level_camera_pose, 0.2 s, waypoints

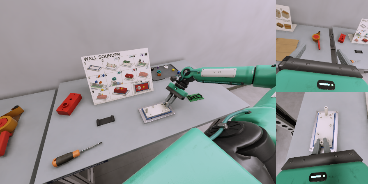R 172 504 440, -53 76 -38, -57 1 82, 11. L -595 219 -12, -25 50 83, 96 2 28, 110. Base. Head -34 43. Camera 552, 0 68 74, 100 0 0
R543626360447576462443501582011 L351555247475550583596502528110 B500500500 E500500

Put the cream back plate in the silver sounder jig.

R543628360447575462443501582000
